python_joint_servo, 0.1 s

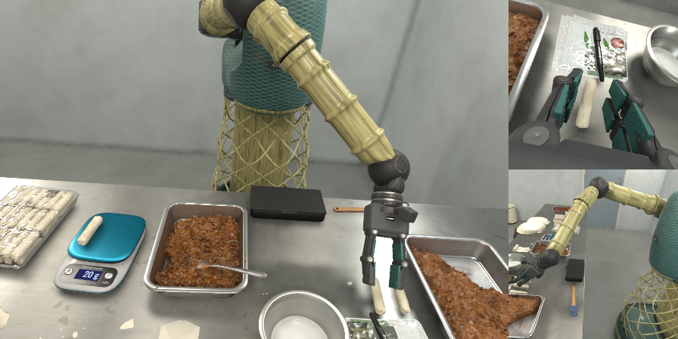R joints 107 -10 43 73 68 50 109, 942 199 59, 71 -9 -70, -13 -99 -1, 41. Torso joints 592. Camera 1411 -107 598, -84 4 -54, 0 100 8
arm.servo_j([1.863, -0.168, 0.746, 1.271, 1.192, 0.878, 1.908])
arm.gripper.move(0.041)
torso.move(0.592)

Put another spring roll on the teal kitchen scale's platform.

arm.servo_j([1.833, -0.174, 0.735, 1.242, 1.176, 0.864, 1.908])
